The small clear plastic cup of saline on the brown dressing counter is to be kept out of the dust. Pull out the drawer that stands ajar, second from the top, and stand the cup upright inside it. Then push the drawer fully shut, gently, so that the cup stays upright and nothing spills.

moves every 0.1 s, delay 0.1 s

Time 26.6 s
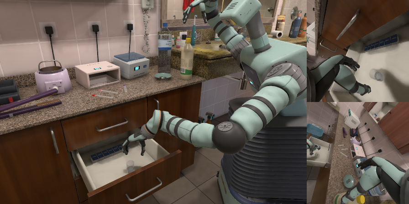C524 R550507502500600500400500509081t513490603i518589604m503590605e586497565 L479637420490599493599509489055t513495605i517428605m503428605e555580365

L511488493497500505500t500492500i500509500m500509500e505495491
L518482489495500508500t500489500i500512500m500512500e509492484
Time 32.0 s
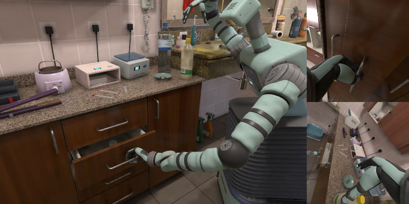C524 R550507502500600500400500509081t513490603i518589604m503590605e586497565 L470655430428569509555564447000t512464604i519461603m504452605e562599374

L487495522
L490495516
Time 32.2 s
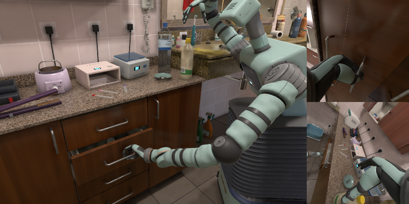C524 R550507502500600500400500509081t513490603i518589604m503590605e586497565 L466655435428569509555564447000t511464604i517460603m504452604e560600379

L494494511t508475487i499512493
L496494508
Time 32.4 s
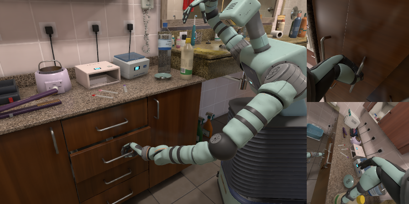C524 R550507502500600500400500509081t513490603i518589604m503590605e586497565 L464655438428569509555564447000t511464604i517461603m504452604e558600382

L497495507m500507497
L498495506
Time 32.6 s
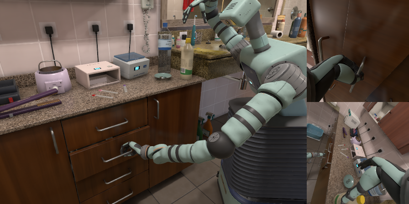C524 R550507502500600500400500509081t513490603i518589604m503590605e586497565 L463655440428569509555564447000t511464604i518461603m504452605e558600384

L498495505
L498495505m500508496
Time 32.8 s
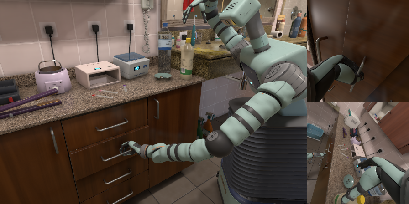C524 R550507502500600500400500509081t513490603i518589604m503590605e586497565 L462655442428569510555564447000t512464604i518460603m504451605e557600386

L499495505
L500495502t504475487i498512494
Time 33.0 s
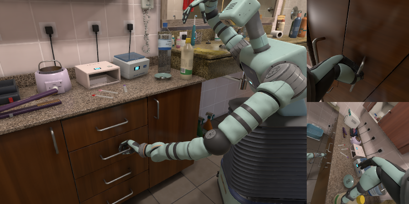C524 R550507503500600500400500509081t513490603i518589604m503590605e586497565 L461655443428569509555564447000t512463603i518459603m504451605e556600389

L500494502500500500500
R502498500 L500494502
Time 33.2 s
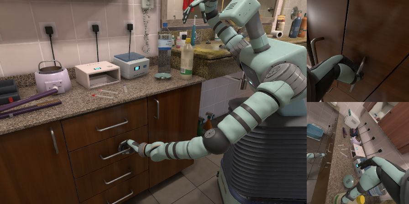C524 R550507502500600500400500509081t513490603i518589604m503590605e586497565 L461655443429569509555564447000t510464604i517460603m504452605e556600389

hold
Lt506474486m500507496
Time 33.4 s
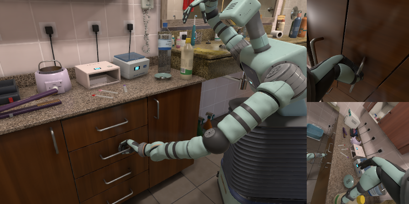C524 R550507502500600500400500509081t513490603i518589604m503590605e586497565 L461655443429569509555564447000t510464604i517460603m504452605e556600390

R502498500 Lm500507497
Lm500506497
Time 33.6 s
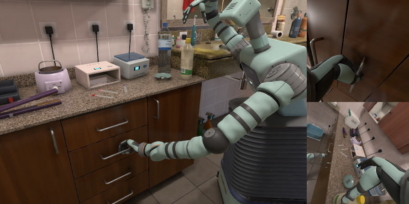C524 R550507502500600500400500509081t513490603i518589604m503590605e586497565 L461655443429569509555564447000t510464604i517460603m504452605e556600390

L502496500t507474486
hold
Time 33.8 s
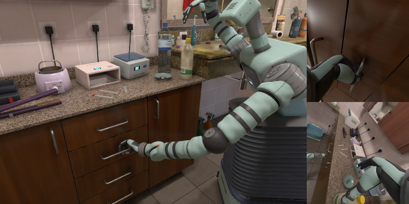C524 R550507502500600500400500509081t513490603i518589604m503590605e586497565 L461655443428569510555564447000t510464604i517460603m504452605e556600390

hold
hold
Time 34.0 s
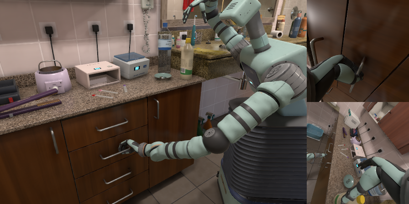C524 R550507502500600500400500509081t513490603i518589604m503590605e586497565 L461655443428569509555564447000t510464603i517460603m504452605e556600390

L502496500
hold
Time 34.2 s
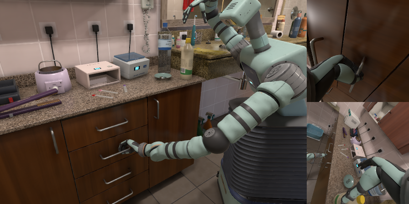C524 R550507502500600500400500509081t513490603i518589604m503590605e586497565 L461655443428569509555564447000t510463603i517460603m504452605e556600390

hold
Li500510494
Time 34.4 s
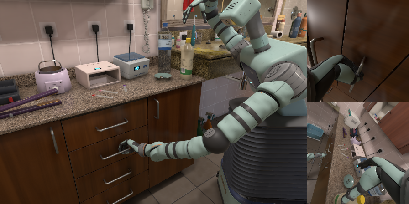C524 R550507502500600500400500509081t513490603i518589604m503590605e586497565 L461655443428569509555564447000t510463603i517460603m504452605e556600390

Lt505482491i500507496m500504498
Lt501496498i501501500m500501500
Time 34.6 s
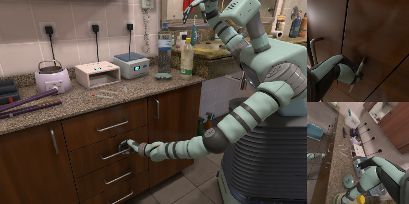C524 R550507502500600500400500509081t513490603i518589604m503590605e586497565 L461655444428569509555564447000t509463603i516460603m504452605e556600390

Lt499502500i501498501m500499500
Lt499503500i501497501m500499500
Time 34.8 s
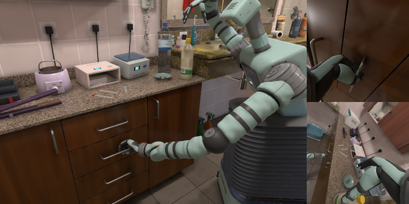C524 R550507502500600500400500509081t513490603i518589604m503590605e586497565 L461655444428569509555564447000t509466604i518459603m504452605e556600390

Lt499502499i501497500m500498499
L502498500t500502499i500497500m500497500
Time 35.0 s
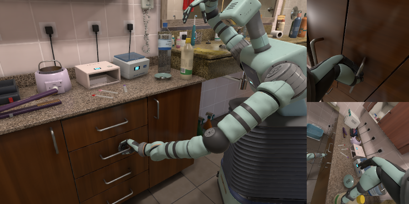C524 R550507502500600500400500509081t513490603i518589604m503590605e586497565 L461655444428569509555564447001t509468604i518457604m504451605e556600390

Lt501507500i500493501m500494500
Lt502511501i500488502m500491501
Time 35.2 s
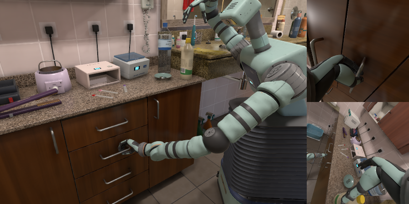C524 R550507502500600500400500509081t513490603i518589604m503590605e586497565 L461655444428569509555564447006t509470603i518455604m504448605e556600390

Lt502509501i500489501m500494500
Lt502506501i500492501m500498500
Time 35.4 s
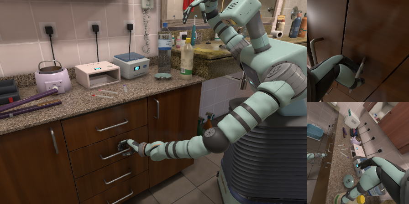C524 R550507502500600500400500509081t513490603i518589604m503590605e586497565 L461655444429569509555564447019t511477604i518447605m504442605e556600390

Lt502502500
Lt501501500
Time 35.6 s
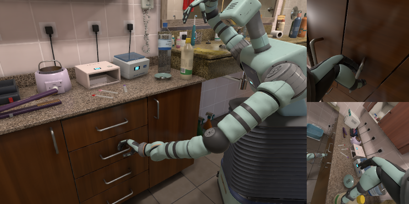C524 R550507502500600500400500509081t513490603i518589604m503590605e586497565 L461655444429569509555564447023t512479604i518443605m504443605e556600390

L503495499
L507490498
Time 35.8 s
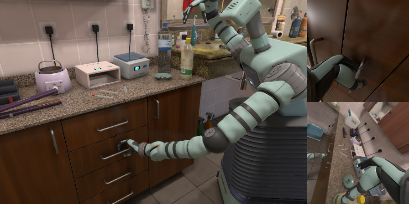C524 R550507502500600500400500509081t513490603i518589604m503590605e586497565 L461655443429569509555564447023t512479604i518443605m504443605e556600389

L513484497
L520479495
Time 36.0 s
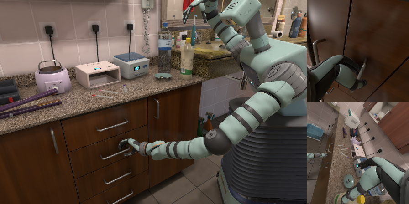C524 R550507502500600500400500509081t513490603i518589604m503590605e586497565 L465651443429569509556564447023t512479604i518443605m504443605e557600385

L526476491
L532475484
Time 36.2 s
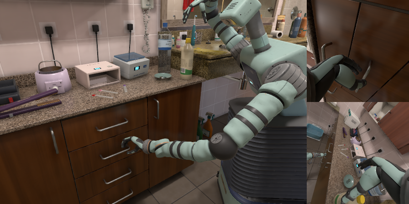C524 R550507502500600500400500509081t513490603i518589604m503590605e586497565 L471646440429570509556564447023t512479604i518443605m504443605e560599377

L536475479e515486459
L533478480e514485464
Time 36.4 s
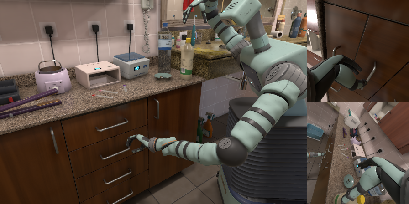C524 R550507502500600500400500509081t513490603i518589604m503590605e586497565 L477642436429570509556564447023t512479604i518443605m504443605e564595367

L528482483e513488473
L520487487
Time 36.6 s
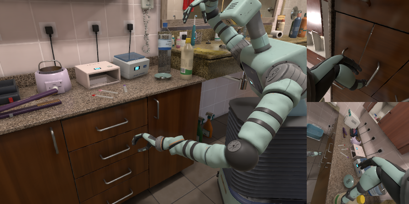C524 R550507502500600500400500509081t513490603i518589604m503590605e586497565 L483639432429570509556564447023t512479604i518443605m504443605e567593360

L512491492
L506495496
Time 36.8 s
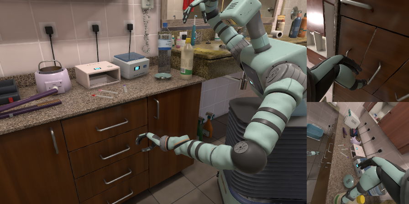C524 R550507502500600500400500509081t513490603i518589604m503590605e586497565 L486637430429570509556564447023t512479604i518443605m504443605e569591357

hold
hold
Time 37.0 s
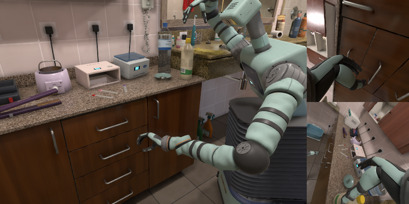C524 R550507502500600500400500509081t513490603i518589604m503590605e585497565 L487637430429569509556564447023t512479604i518443605m504443605e569591357

hold
hold
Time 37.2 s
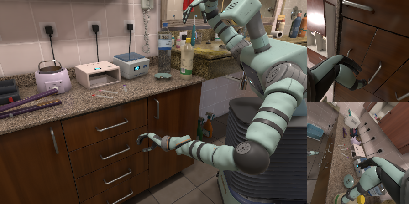C524 R550507502500600500400500509081t513490603i518589604m503590605e586497565 L487637430429569509556564447023t512479604i518443605m504443605e569591357

hold
hold
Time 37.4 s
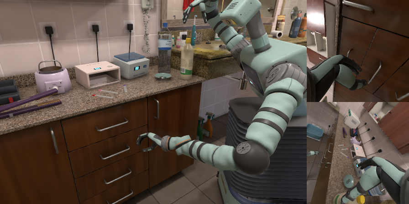C524 R550507502500600500400500509081t513490603i518589604m503590605e586497565 L487637430429569509555564447023t512479604i518443605m504443605e569591357

hold
hold
